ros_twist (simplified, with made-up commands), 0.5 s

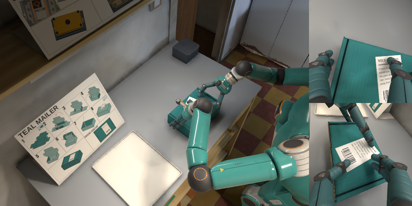R 490 67 936, 37 64 -67, 93 -29 24, 48, tips 0 -33 145, 12 33 147, -12 33 147. L 539 194 912, 51 -14 -85, 10 -97 22, 126, tips 0 74 145, 12 -73 147, -12 -73 147. Base. Camera 137 852 2008, 40 -46 -80, -76 -64 -1

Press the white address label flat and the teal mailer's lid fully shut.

right_twist: {linear: {x: -0.010, y: -0.024, z: 0.027}, angular: {x: 0.00, y: 0.00, z: 0.00}}
right_gripper: {position: 0.052}
right_thumb: {thumb_x: 0.000, thumb_y: 0.000, thumb_z: 0.001}
right_index: {index_x: 0.000, index_y: 0.000, index_z: 0.000}
right_middle: {middle_x: 0.000, middle_y: 0.000, middle_z: 0.000}
left_twist: {linear: {x: 0.000, y: 0.000, z: 0.000}, angular: {x: 0.00, y: 0.00, z: 0.00}}
left_gripper: {position: 0.115}
left_thumb: {thumb_x: 0.000, thumb_y: 0.000, thumb_z: 0.000}
left_index: {index_x: 0.000, index_y: 0.000, index_z: 0.000}
left_middle: {middle_x: 0.000, middle_y: 0.000, middle_z: 0.000}
cmd_vel: {linear: {x: 0.000, y: 0.000}, angular: {z: 0.000}}
